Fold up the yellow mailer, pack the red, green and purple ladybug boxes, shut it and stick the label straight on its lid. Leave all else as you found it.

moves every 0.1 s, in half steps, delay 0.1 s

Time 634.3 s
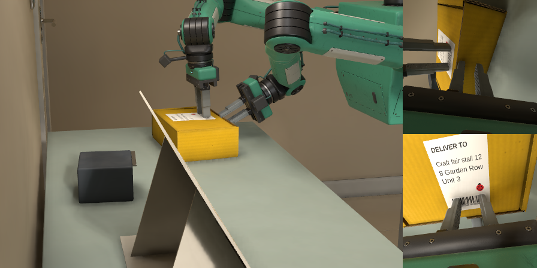C515 R505602677508600503468500595039e515536767 L517607683416547472544588515026e550537618

R492444514 L552462464509496492540e522472451
R482444527 L537452423516492485523
R470438540 L527450400521488478500
R461430548 L521450398522486477500
R459424554e511472536 L517448403525484476500e595482363
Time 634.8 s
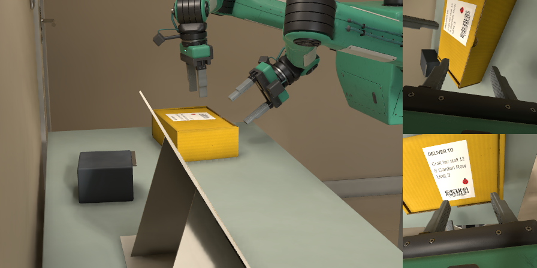C515 R498586685508600503468500595070e517530774 L527595664427563473555577532070e563530592

R462424554e513470532 L515446404528482476500e606486372
R468436546e510478523 L506446405531478476500e608498386
R475452534e506486515 L499446407532474477500e603506405
R486474519 L493452422530476477500
R496490509500500500500 L490462443523480482500
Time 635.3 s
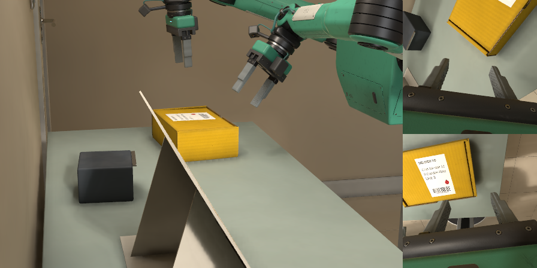C515 R490571695508600503468500595070e520524781 L528581640448583482560551562070e590529564

L493478470514486491500
R502500501
hold
hold
hold
